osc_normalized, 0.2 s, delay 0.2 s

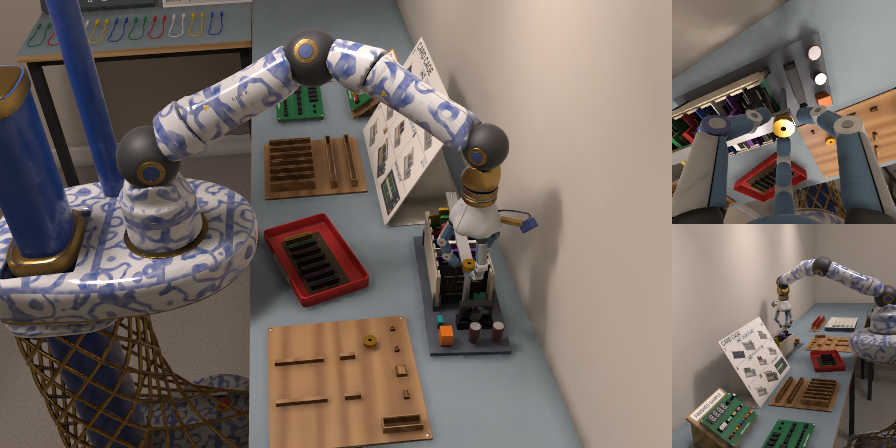R 620 -138 139, -1 0 -100, -84 -55 1, 35, tips 0 -25 146, 22 12 146, -23 13 146. Base. Camera 320 -1063 1003, 5 78 -63, 100 -9 -3

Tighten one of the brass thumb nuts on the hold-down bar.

[0.008, 0.001, 0.003, 0.013, 0.000, 0.665, 0.48, 0.000, 0.000, 0.000, 0.000, 0.000, 0.000, 0.000, 0.000, 0.000, 0.002, -0.001, -0.001]
